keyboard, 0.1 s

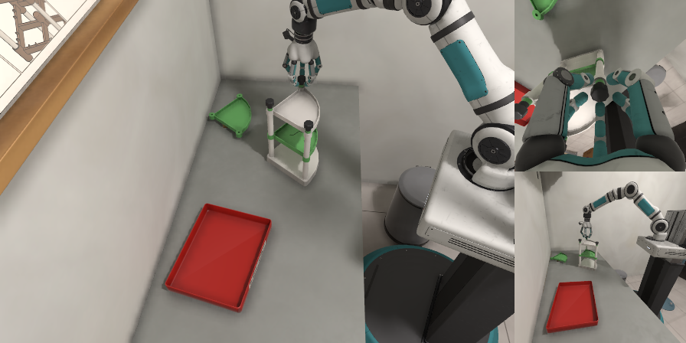R 113 818 1097, 1 100 0, 92 -1 -40, 43, tips 0 -30 147, 28 -9 147, 18 24 146, -18 24 146, -28 -9 146. Base. Camera 1110, -4 77 64, 100 5 0

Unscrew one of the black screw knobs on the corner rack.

> x1 thumb 0 2 0 index -2 1 0 middle -1 -1 0 ring 1 -1 0 little 2 1 0
